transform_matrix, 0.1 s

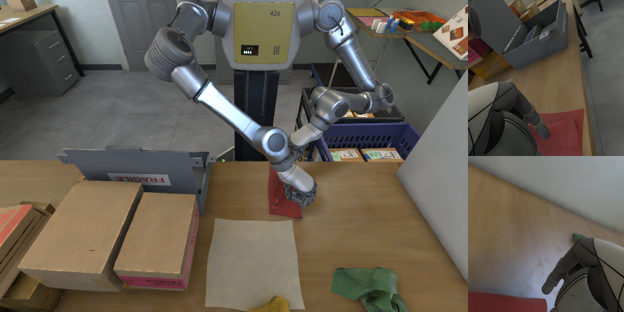R 642 108 58, 0 0 -100, 51 86 0, 18, tips 15 27 134, 17 75 135, 7 47 81, -11 43 72. L 450 123 58, 0 0 -100, -46 89 -1, 17, tips 15 -27 134, 16 -74 135, 7 -47 81, -11 -43 72. Base. Camera 1099 -71 682, -72 -3 -69, -3 100 -1
right matrix: -0.858 0.514 0.003 0.642 0.514 0.858 0.000 0.108 -0.003 0.001 -1.000 0.058; gripper: 0.018; thumb: 0.015 0.027 0.134; index: 0.017 0.075 0.135; middle: 0.007 0.047 0.081; ring: -0.011 0.043 0.072
left matrix: -0.888 -0.461 0.003 0.450 -0.461 0.888 -0.005 0.123 -0.001 -0.005 -1.000 0.058; gripper: 0.017; thumb: 0.015 -0.027 0.134; index: 0.016 -0.074 0.135; middle: 0.007 -0.047 0.081; ring: -0.011 -0.043 0.072
base: 0.000 0.000 0.000

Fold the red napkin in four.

right matrix: -0.882 0.472 0.001 0.643 0.472 0.882 0.004 0.112 0.001 0.004 -1.000 0.058; gripper: 0.024; thumb: 0.014 0.022 0.134; index: 0.016 0.079 0.135
left matrix: -0.912 -0.411 0.002 0.453 -0.411 0.912 -0.005 0.127 0.001 -0.005 -1.000 0.059; gripper: 0.023; thumb: 0.014 -0.023 0.134; index: 0.016 -0.079 0.135
